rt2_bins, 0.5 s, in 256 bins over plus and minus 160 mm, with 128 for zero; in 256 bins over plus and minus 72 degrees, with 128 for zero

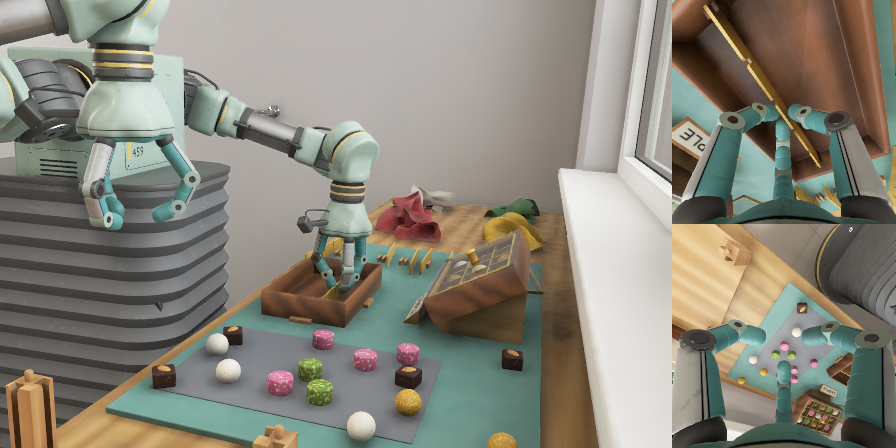R 318 -420 230, 0 1 -100, 0 100 1, 44, tips 0 -30 132, 26 15 132, -26 15 132. L 459 15 41, -3 -1 -100, -99 10 3, 12, tips 0 14 146, 12 -8 146, -10 -8 147. Base. Camera 676 -999 384, -22 95 -22, 97 23 4

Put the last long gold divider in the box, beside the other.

0 128 128 128 128 128 128 176 128 128 128 128 128 128 128 128 128 127 132 145 128 128 128 218 128 131 128 130 127 129 125 127 128 128 128 128
